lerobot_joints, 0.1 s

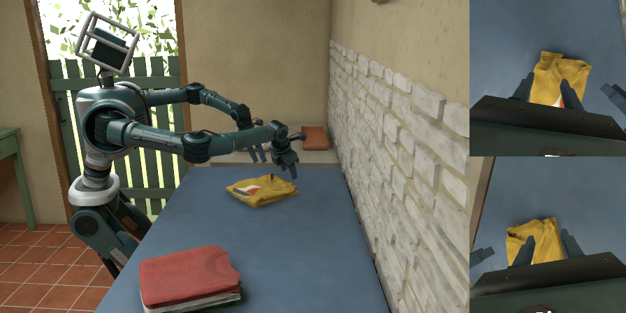R joints 79 31 -78 57 -89 65 2, 664 -185 906, 30 36 -88, 39 -89 -23, 52. L joints 93 9 -101 71 82 -65 -88, 586 -21 906, 33 -13 -94, 40 -88 26, 53. Torso joints 361. Base. Camera 279 -1539 1449, 13 94 -32, 99 -15 -4
{"right_j1.pos": 79.4, "right_j2.pos": 31.0, "right_j3.pos": -77.7, "right_j4.pos": 57.5, "right_j5.pos": -88.9, "right_j6.pos": 65.4, "right_j7.pos": 1.9, "right_grip.pos": 48, "left_j1.pos": 93.0, "left_j2.pos": 8.6, "left_j3.pos": -101.4, "left_j4.pos": 71.0, "left_j5.pos": 81.8, "left_j6.pos": -65.4, "left_j7.pos": -88.0, "left_grip.pos": 48, "t1.pos": 360.8, "forward.pos": 0.0, "left.pos": 0.0, "turn_left.pos": 0.0}

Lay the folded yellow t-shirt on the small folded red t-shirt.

{"right_j1.pos": 77.0, "right_j2.pos": 30.6, "right_j3.pos": -78.1, "right_j4.pos": 56.7, "right_j5.pos": -89.4, "right_j6.pos": 62.9, "right_j7.pos": 0.9, "right_grip.pos": 48, "left_j1.pos": 91.0, "left_j2.pos": 8.2, "left_j3.pos": -103.3, "left_j4.pos": 70.9, "left_j5.pos": 80.3, "left_j6.pos": -62.9, "left_j7.pos": -86.7, "left_grip.pos": 51, "t1.pos": 359.2, "forward.pos": -0.2, "left.pos": -0.1, "turn_left.pos": 0.0}
